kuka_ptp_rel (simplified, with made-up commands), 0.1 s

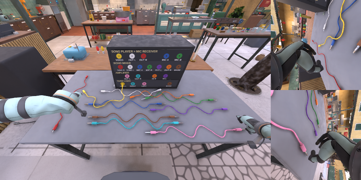R joints 74 117 -110 120 14 -39 85, 376 -579 48, 7 -52 -85, 100 4 5, 13, tips 14 21 91, 15 57 92, 5 37 63. L joints 69 83 -69 133 68 -108 95, 476 333 116, 6 53 -84, -100 3 -5, 14, tips 14 -21 90, 14 -58 91, 5 -36 63. Torso joints 202. Base. Head 0 35. Camera 173 -1 525, 71 0 -71, 0 -100 0

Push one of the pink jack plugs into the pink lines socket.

R: PTP_REL {A1 -0.04, A2 -0.11, A3 -0.07, A4 -0.02, A5 -0.16, A6 -0.08, A7 0.23}
L: GRIP(13.3)
